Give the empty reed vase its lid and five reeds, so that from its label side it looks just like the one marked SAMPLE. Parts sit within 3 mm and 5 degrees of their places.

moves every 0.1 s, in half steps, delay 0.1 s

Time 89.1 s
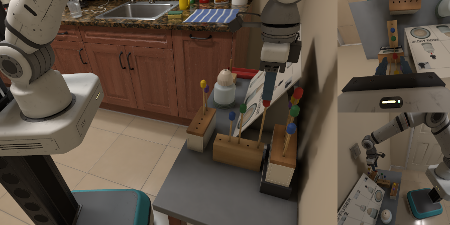C537 R555583368500600500540500592036e472487386

R500530500
R497514500
hold
R500500500
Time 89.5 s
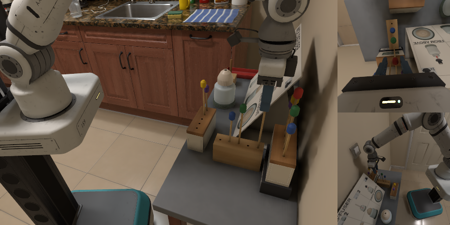C537 R555590368500600500540500592036e474490386

hold
R500500500500500500464
hold
hold
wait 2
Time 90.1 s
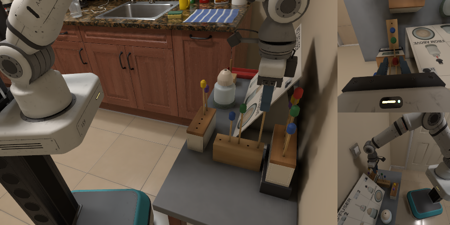C537 R555590368500600500540500592026e474490386

hold
hold
hold
R500494500
R500466500
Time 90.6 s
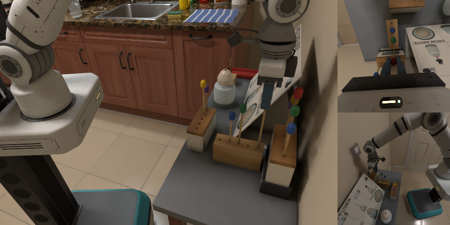C537 R555590368500600500540500592016e474490386

R500434500
R498406501
R497400503500496500500
R490412513500478500500
